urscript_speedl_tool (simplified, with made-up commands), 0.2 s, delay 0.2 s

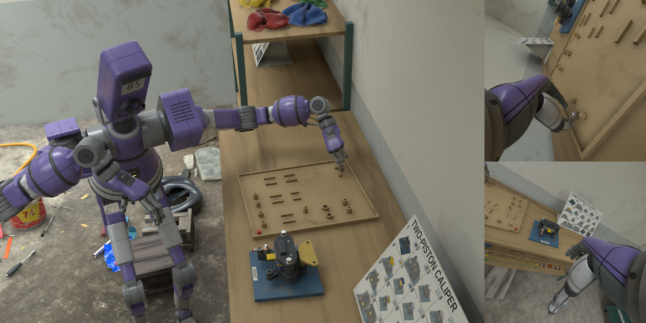R -343 925 1170, 1 100 0, 95 -1 -32, 96, tips 15 -12 123, 21 106 124, 4 106 125, -13 107 122. L 279 1148 1680, 41 91 -4, 1 4 100, 15, tips 15 -25 125, 16 -68 125, 6 -43 74, -10 -41 66. Base. Camera 2014, -4 55 83, 100 7 0

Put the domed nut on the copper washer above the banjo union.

right: speedl(in_tool([0.000, 0.000, 0.000, 0.00, 0.00, 0.00]), a=5)
right: rq_move(0)
right: set_thumb([0.000, 0.000, 0.000])
right: set_index([0.000, 0.000, 0.000])
right: set_middle([0.000, 0.000, 0.000])
right: set_ring([0.000, 0.000, 0.000])
left: speedl(in_tool([0.016, 0.001, 0.036, 0.00, 0.00, 0.00]), a=5)
left: rq_move(215)
left: set_thumb([0.000, 0.000, 0.000])
left: set_index([0.000, 0.000, 0.000])
left: set_middle([0.000, 0.000, 0.000])
left: set_ring([0.000, 0.000, 0.000])
set_base([0.000, 0.000, 0.00])
